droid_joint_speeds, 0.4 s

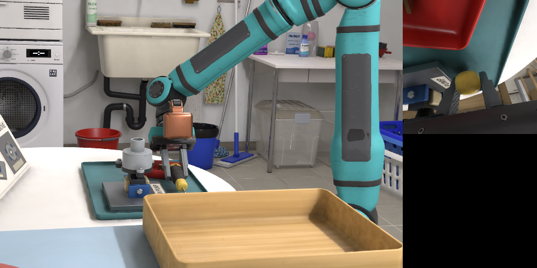R joints 30 -1 130 36 77 -136, 488 -103 756, 1 66 -76, -100 1 0, 32. Camera 874 1430 1217, -27 -94 -22, -96 27 5

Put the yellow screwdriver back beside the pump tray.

[0.01, 0.04, 0.03, 0.01, -0.05, -0.05, 0.79]
